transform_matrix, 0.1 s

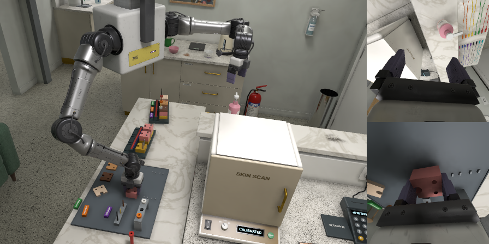R 282 -286 45, 0 0 -100, 87 50 0, 54. L 485 209 560, 0 0 -100, 0 100 0, 94. Base. Camera 1034 -961 1134, -48 68 -56, 78 62 7
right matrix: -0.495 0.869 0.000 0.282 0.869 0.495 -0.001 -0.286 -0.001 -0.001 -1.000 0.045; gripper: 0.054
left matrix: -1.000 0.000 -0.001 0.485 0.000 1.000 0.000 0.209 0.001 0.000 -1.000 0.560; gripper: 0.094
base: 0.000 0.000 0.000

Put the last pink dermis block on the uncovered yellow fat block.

right matrix: -0.495 0.869 0.000 0.270 0.869 0.495 0.000 -0.270 0.000 0.000 -1.000 0.067; gripper: 0.045
